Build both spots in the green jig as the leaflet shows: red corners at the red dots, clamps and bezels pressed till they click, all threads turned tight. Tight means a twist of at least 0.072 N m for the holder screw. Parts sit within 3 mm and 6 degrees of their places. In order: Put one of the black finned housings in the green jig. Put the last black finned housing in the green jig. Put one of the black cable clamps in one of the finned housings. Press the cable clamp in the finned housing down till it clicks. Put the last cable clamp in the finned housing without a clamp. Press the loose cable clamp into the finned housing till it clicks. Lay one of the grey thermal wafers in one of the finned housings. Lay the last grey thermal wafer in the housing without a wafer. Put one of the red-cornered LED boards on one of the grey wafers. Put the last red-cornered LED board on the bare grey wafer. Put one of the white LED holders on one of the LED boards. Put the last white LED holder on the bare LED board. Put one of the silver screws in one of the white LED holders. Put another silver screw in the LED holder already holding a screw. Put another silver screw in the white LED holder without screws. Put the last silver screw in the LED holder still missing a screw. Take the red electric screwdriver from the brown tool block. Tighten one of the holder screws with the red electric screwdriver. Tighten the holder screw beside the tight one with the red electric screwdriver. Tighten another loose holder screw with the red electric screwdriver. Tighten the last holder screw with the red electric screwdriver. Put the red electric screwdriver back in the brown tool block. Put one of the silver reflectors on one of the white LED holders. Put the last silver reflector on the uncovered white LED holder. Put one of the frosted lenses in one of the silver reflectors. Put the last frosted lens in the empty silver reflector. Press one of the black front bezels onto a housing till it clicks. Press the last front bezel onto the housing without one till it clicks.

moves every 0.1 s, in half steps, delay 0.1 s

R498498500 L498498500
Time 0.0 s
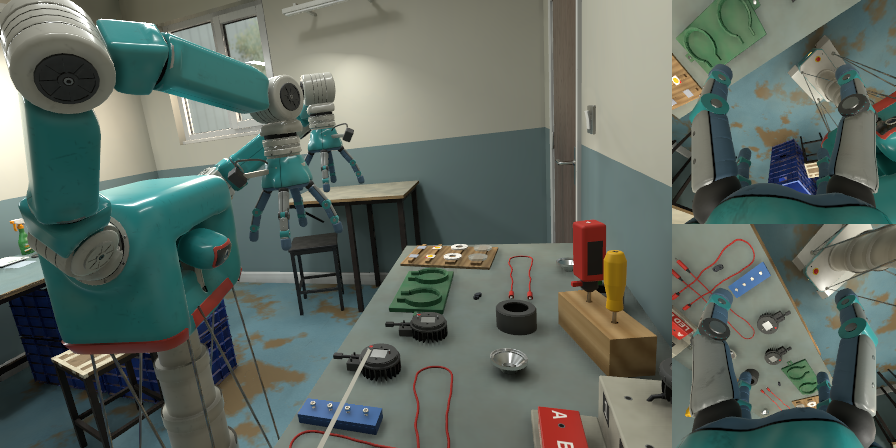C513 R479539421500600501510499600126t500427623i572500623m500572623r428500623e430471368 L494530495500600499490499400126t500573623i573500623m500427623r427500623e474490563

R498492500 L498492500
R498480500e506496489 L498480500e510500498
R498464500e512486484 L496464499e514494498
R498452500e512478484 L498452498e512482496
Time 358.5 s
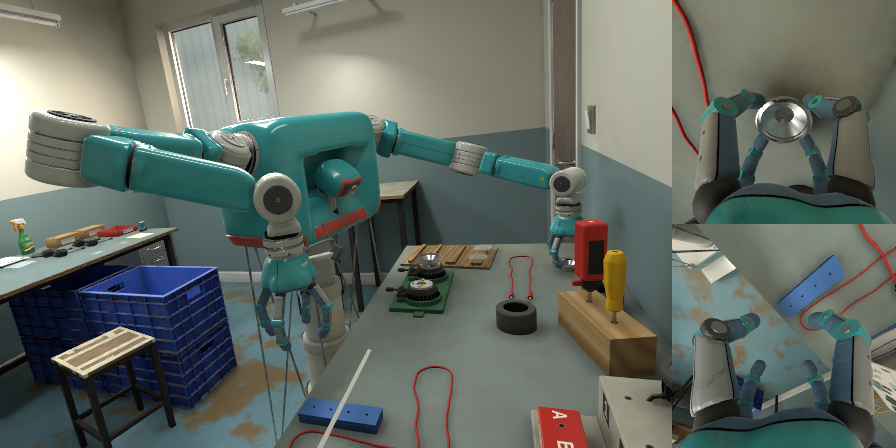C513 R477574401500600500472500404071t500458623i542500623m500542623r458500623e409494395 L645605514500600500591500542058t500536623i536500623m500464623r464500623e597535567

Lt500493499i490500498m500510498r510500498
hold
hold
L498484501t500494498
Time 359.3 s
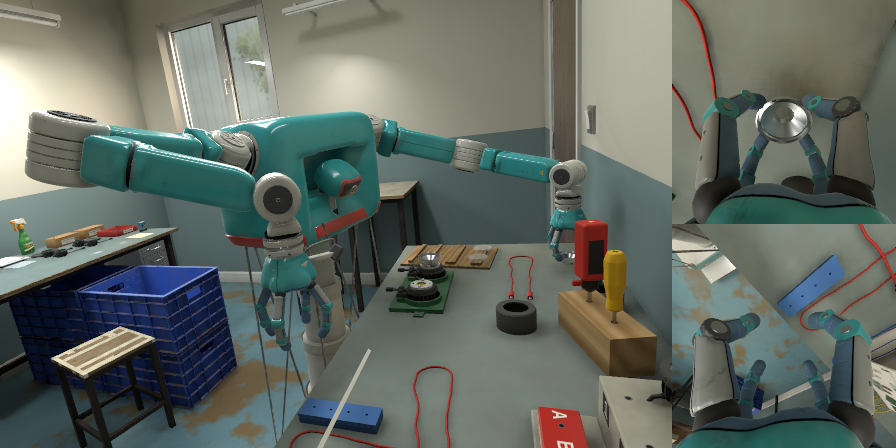C513 R476574401500600500472500404071t500458623i542500623m500542623r458500623e409494395 L645599514500600500591500542056t500535623i535500623m500465623r465500623e598532569

hold
hold
hold
hold
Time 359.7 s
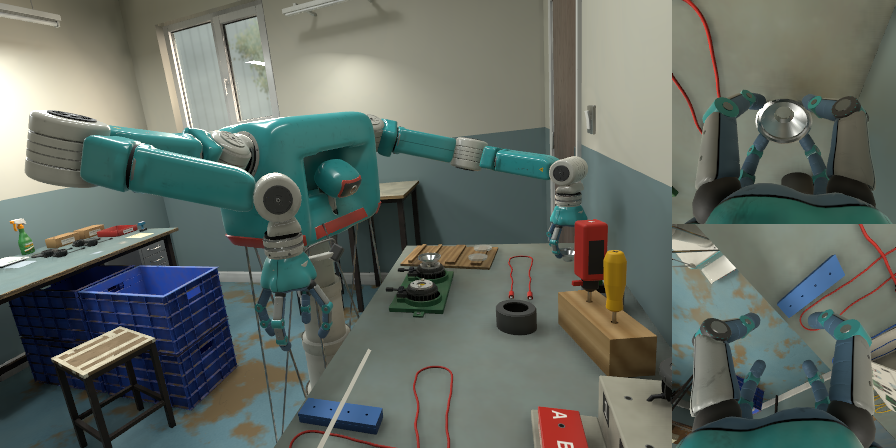C513 R477574401500600500472500404071t500458623i542500623m500542623r458500623e409494395 L645598514500600500591500542056t500535623i535500623m500465623r465500623e599532569

B499500504
B496500515
B492500534
R498496504 L498496507 B489500550
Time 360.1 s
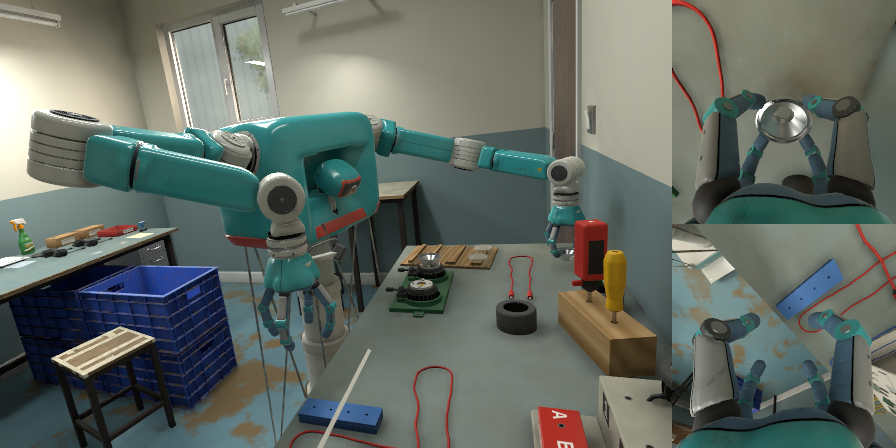C513 R479574401500600500474500403071t500458623i542500623m500542623r458500623e410494394 L644598519500600500589500545056t500535623i535500623m500465623r465500623e597532571

R499496503 B487502560
R503498501 B485503567
L500498500 B485505572
B486506571
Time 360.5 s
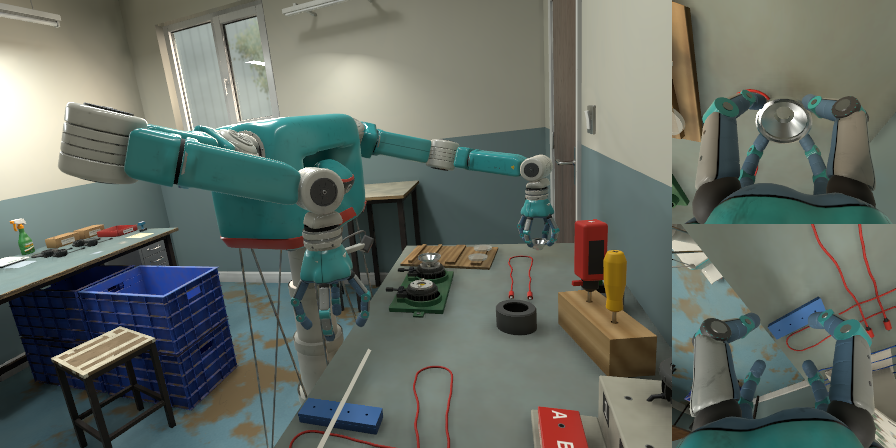C513 R493574405500600500490500401071t500458623i542500623m500542623r458500623e425494388 L637598548500600500581500558056t500534623i535500623m500465623r465500623e584532590

B488508564
B490510553
B494511536
R497498499
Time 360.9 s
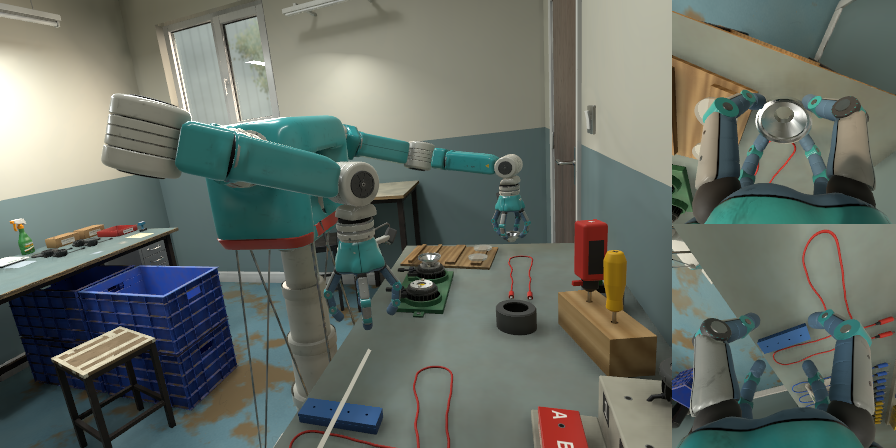C513 R506574411500600500505500400071t500458623i542500623m500542623r458500623e444494383 L628598573500600500572500569056t500534623i535500623m500465623r465500623e566532610

L501498497
R496498499 L501498496
hold
hold
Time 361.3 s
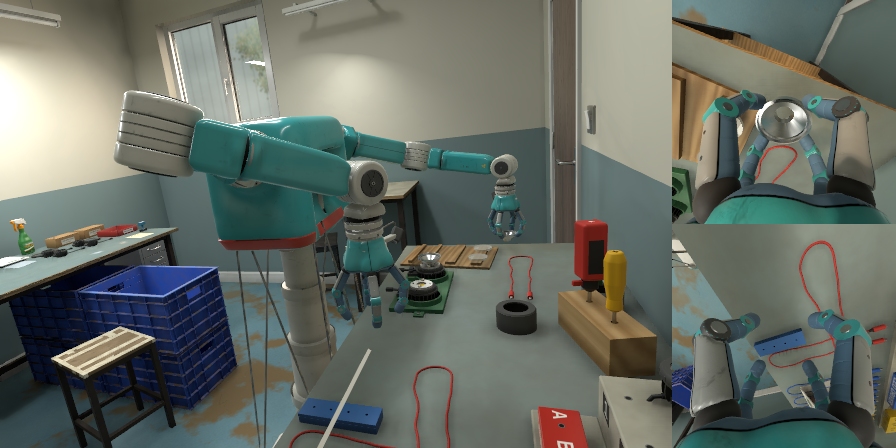C513 R507574411500600500506500400071t500458623i542500623m500542623r458500623e446494382 L627598574500600500571500570056t500534623i535500623m500465623r465500623e565532610

hold
hold
L489482493500504500500 B500500500
L478466484500508500500
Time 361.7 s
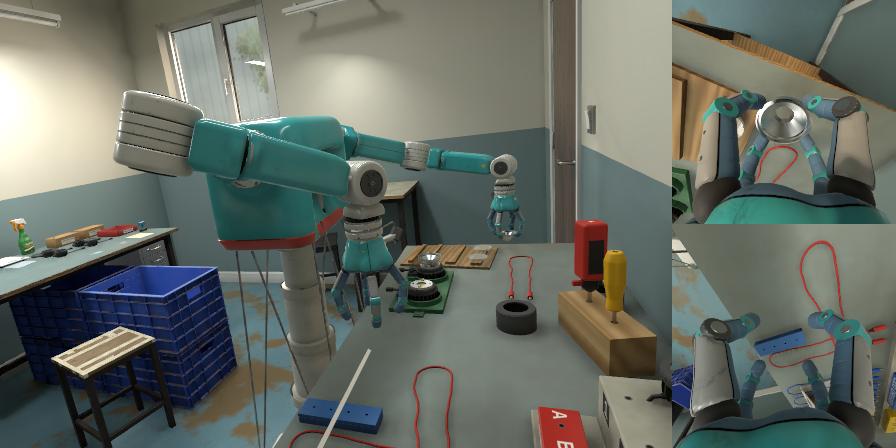C513 R507574411500600500506500400071t500458623i542500623m500542623r458500623e446494383 L627598574500600500571500570056t500534623i535500623m500465623r465500623e565532610

L457456463498516501500
R498498501 L437456438497526503500
L420458424497534505500
L412462418497536505500
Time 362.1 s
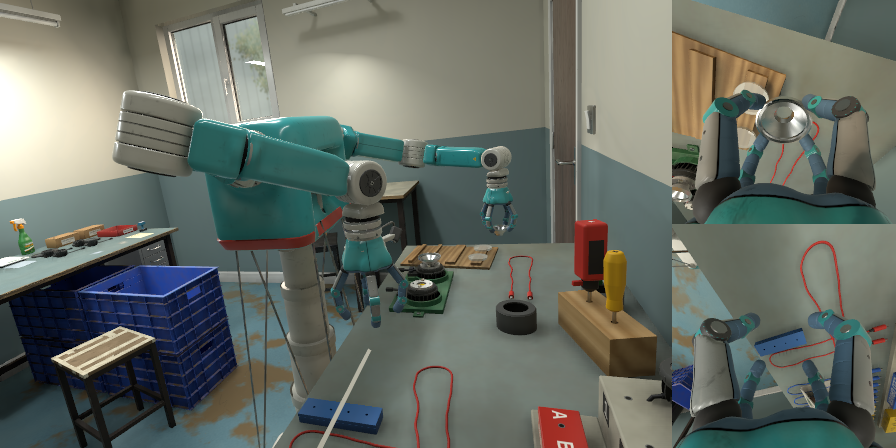C513 R507574411500600500506500400071t500458623i542500623m500542623r458500623e446494383 L614588562498600499583502556056t500534623i535500623m500465623r465500623e565529615

L407466415497538505500
L407470414498540507500
L406474412498538507500
L406478412498538507500
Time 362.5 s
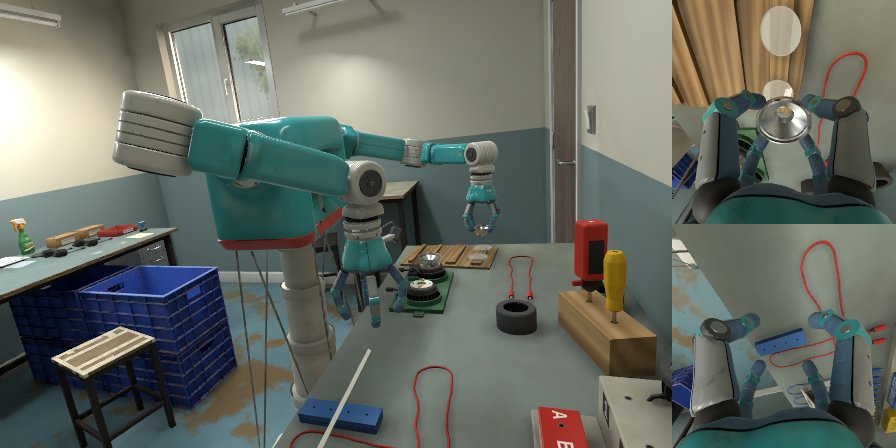C513 R507574411500600500506500400071t500458623i542500623m500542623r458500623e446494382 L597583546495600498594505533056t500534623i535500623m500465623r465500623e566529612

L409480413497538505500
L409482413497540505500
L406484412500540506500
L406486412500538506500
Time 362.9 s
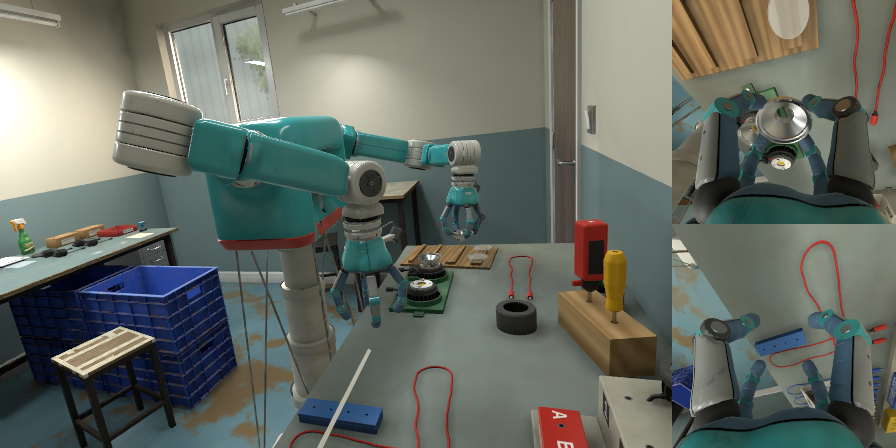C513 R507574411500600500506500400071t500458623i542500623m500542623r458500623e446494382 L574579524490599500599510500056t500534623i535500623m500465623r465500623e568530595

L406488412500538506500
L406492412500540506500
L406496412502540506500
L407500414501538504500
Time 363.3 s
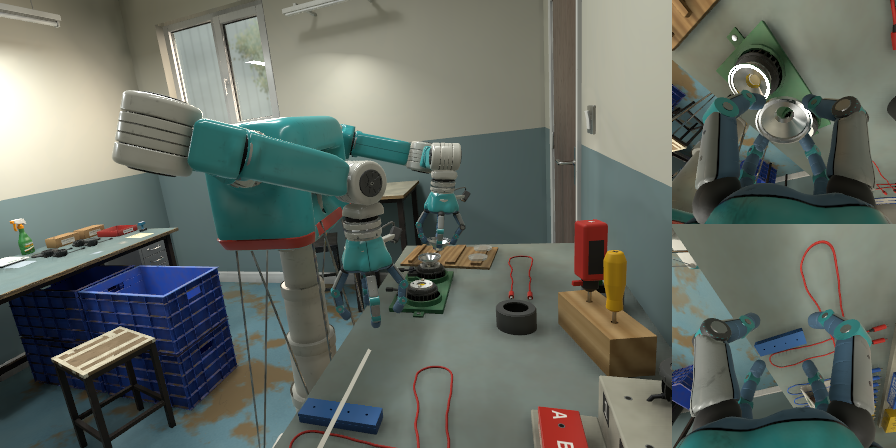C513 R507574411500600500506500400071t500458623i542500623m500542623r458500623e446494382 L554578504486599504595515472056t500534623i535500623m500465623r465500623e565531574

L415508419501534504500
L426516430499530504500
R498496501 L450522453499520502500
L474522477500510500500
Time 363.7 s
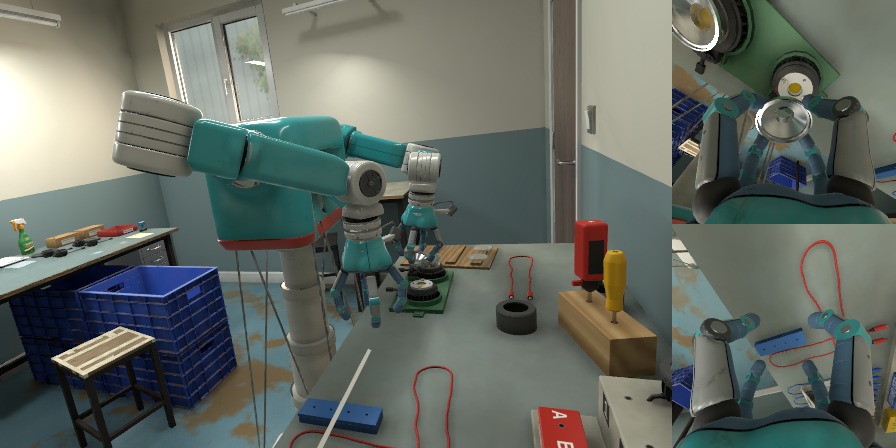C513 R507574411500600500506500400071t500458623i542500623m500542623r458500623e446494383 L539581491485598508586517453056t500534623i535500623m500465623r465500623e559531559

L489514493500504500500
Le495510497
hold
R498498501
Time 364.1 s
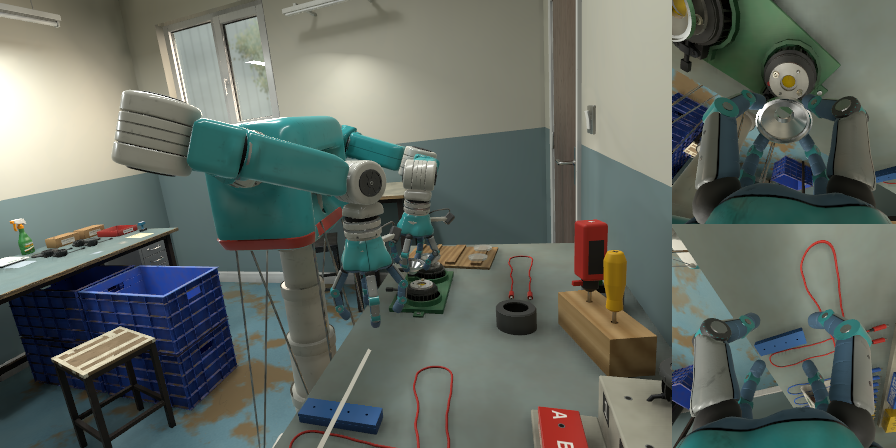C513 R507574411500600500506500400071t500458623i542500623m500542623r458500623e445494383 L537583489485598509585517450056t500534623i535500623m500465623r465500623e557533555

hold
hold
L513510502
L527520506502500499500
